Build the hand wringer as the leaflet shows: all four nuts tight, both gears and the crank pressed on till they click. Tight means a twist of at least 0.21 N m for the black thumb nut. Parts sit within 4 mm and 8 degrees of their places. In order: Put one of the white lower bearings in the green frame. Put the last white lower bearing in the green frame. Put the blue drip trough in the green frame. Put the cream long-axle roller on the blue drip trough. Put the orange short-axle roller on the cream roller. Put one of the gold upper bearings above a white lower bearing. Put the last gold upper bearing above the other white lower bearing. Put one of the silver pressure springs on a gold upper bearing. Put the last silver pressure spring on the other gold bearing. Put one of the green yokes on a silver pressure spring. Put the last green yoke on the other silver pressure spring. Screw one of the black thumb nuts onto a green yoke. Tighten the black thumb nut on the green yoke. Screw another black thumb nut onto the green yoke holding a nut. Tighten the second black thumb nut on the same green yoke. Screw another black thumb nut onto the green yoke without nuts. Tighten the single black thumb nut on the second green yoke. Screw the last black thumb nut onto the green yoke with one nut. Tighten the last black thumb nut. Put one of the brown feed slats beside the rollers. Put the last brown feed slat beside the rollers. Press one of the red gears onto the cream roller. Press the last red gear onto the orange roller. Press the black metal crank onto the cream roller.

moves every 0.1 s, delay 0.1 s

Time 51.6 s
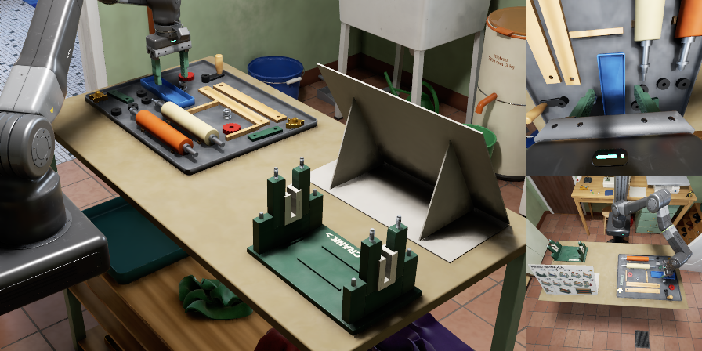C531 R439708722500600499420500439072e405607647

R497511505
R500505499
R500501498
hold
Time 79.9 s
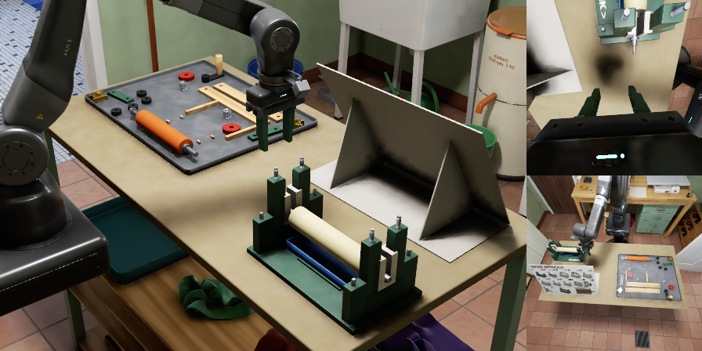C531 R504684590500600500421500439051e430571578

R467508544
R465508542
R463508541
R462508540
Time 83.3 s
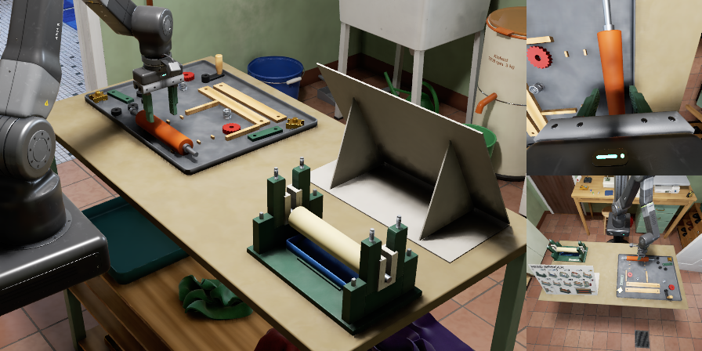C531 R440705662500600500421500439054e405576613

R500524499
R500529499
R500526499
R500518499
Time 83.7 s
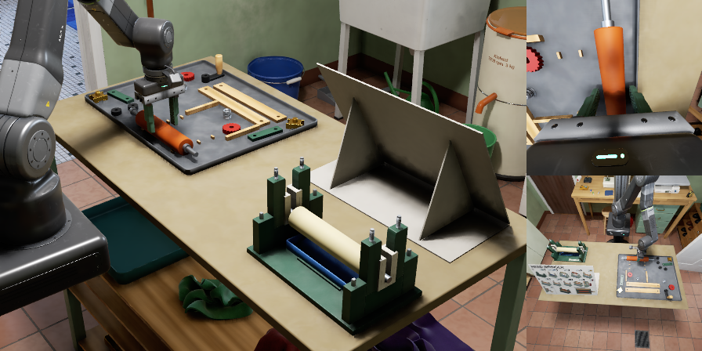C531 R440716662500600500421500439054e408582621

R500510499
hold
hold
R499499498500500500460
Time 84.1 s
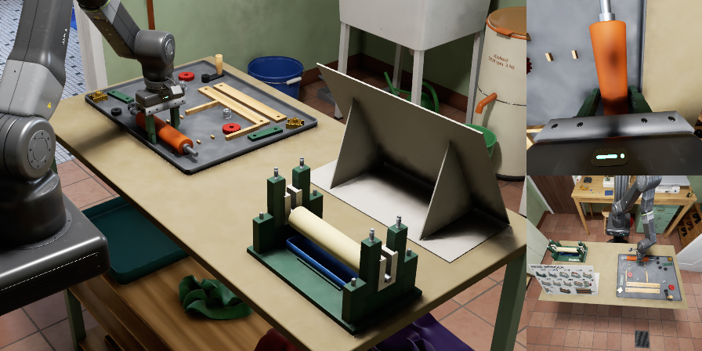C531 R440720662500600500421500439054e408583623

R499500498500500500460
R500499499500500500460
R500499499500500500460
R500499499500500500490
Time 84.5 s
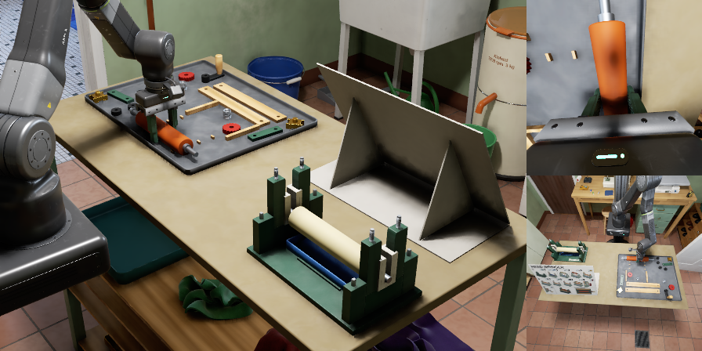C531 R440720662500600500421500439043e408583623

R500499499500500500490
R500499499500500500490
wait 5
R501484497
R504468493
R511458484
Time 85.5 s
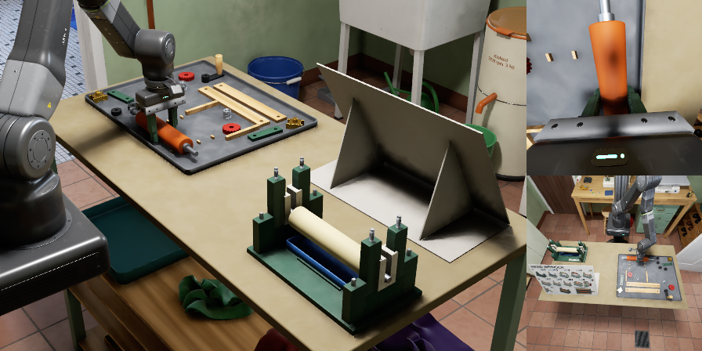C531 R441716661500600499421500439043e407580618

R518456474
R524461466
R527468462
R529474460
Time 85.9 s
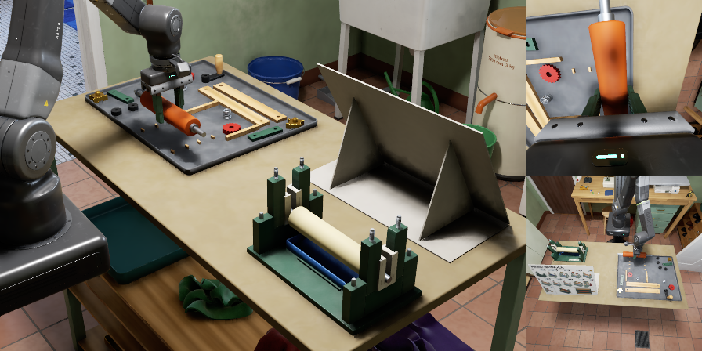C531 R449699649500600500421500439043e408571602

R529477458
R530479457
R531480457
R531482457
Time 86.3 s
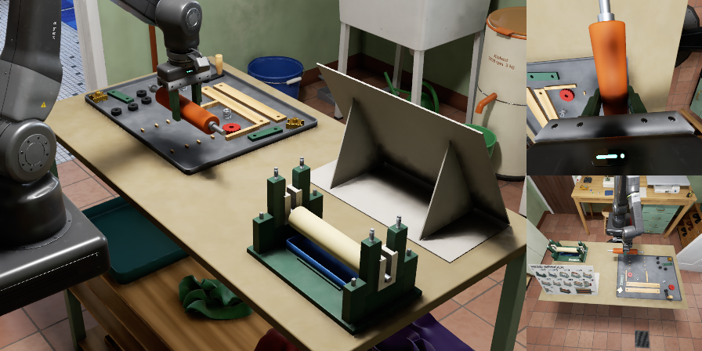C531 R461690631500600500421500439043e410566589

R531483456
R532484456
R532484456
R531483457
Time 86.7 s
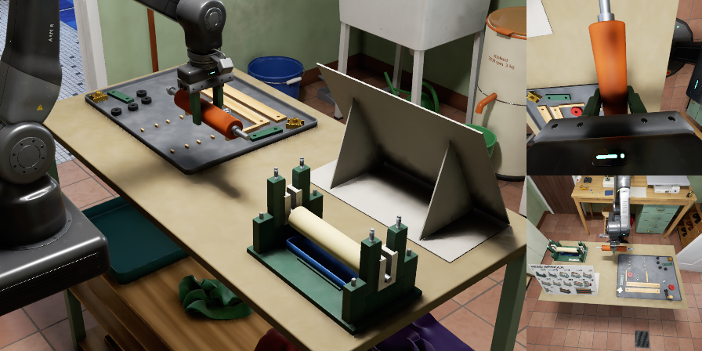C531 R475684612500600500421500439043e412565580

R531483457
R532483457
R532483456
R531483456
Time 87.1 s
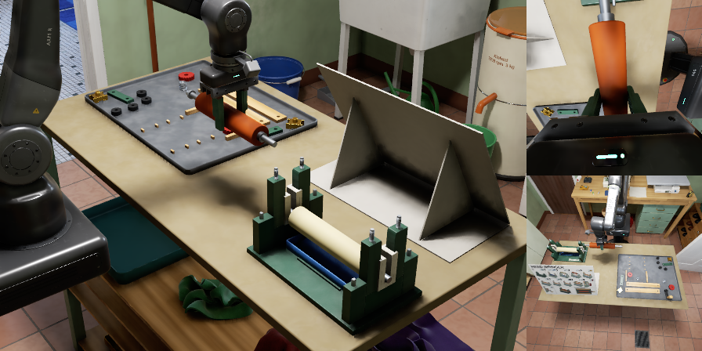C531 R488677594500600500421500439043e416565573

R531484457
R532484457
R532483457
R531483457
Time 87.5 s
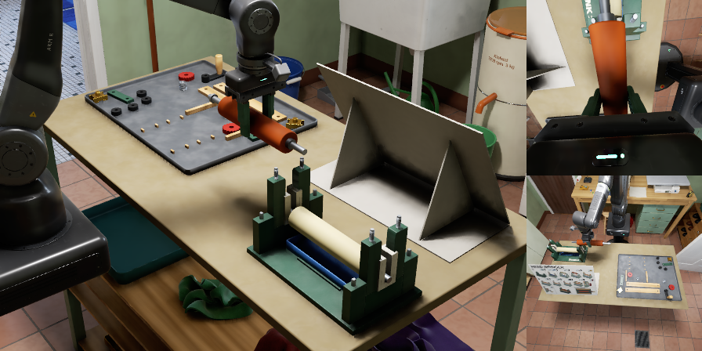C531 R501671574500600500421500439043e422566568

R531484457
R531486456
R531488456
R531492456
